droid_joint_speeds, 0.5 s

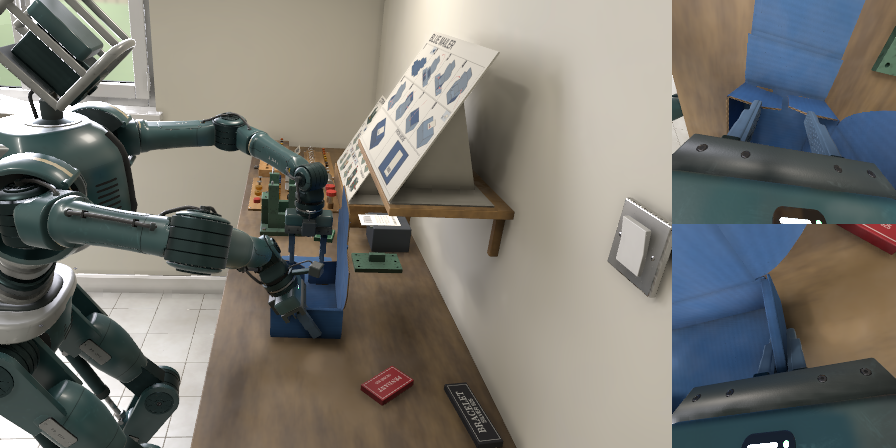R joints 95 30 -121 104 -130 60 -82, 531 -136 821, 54 -5 -84, -10 -99 -1, 9. L joints 91 19 -99 74 -86 82 -41, 533 83 878, -1 0 -100, 100 -9 -1, 61. Torso joints 347. Base. Camera 390 -1093 1487, 16 90 -40, 99 -15 7

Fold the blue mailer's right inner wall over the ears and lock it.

[0.06, 0.03, 0.02, 0.06, 0.04, 0.04, -0.02, 0.94, 0.10, 0.13, 0.06, 0.06, 0.04, 0.10, -0.49, 0.89, 0.001, 0.000, 0.000, 0.002]
